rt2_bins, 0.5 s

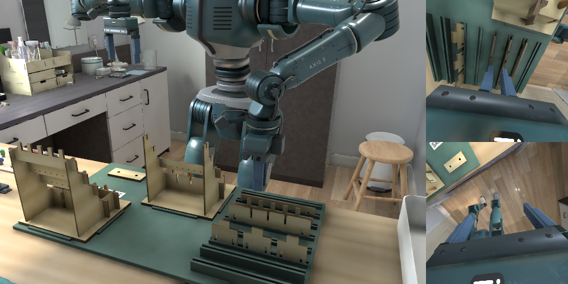R 298 -198 312, 1 0 -100, 0 -100 0, 110. L 431 385 114, 1 0 -100, -97 -26 0, 16. Base. Camera 1035 727 487, -73 -57 -38, -61 79 -1

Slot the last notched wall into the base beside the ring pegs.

0 128 128 128 128 128 128 0 136 150 103 128 128 128 217 128 128 128
